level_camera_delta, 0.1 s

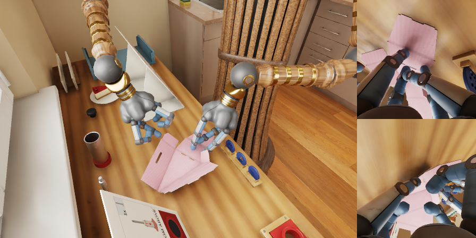R -97 580 535, 44 89 -12, 86 -46 -23, 15, tips 0 0 179, 35 0 132, 0 35 132, -34 0 133. L 67 619 514, -43 88 -22, 80 48 37, 0, tips 0 -27 161, 30 -6 189, -1 -35 190, -30 -4 189. Base. Camera 646, -3 69 72, 100 4 0

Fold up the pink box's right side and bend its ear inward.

R493518498500500501499t500501499i500500500m500500500r500500500 L501507499500500498500t500501501i505511501m500503500r495502501 B500500500
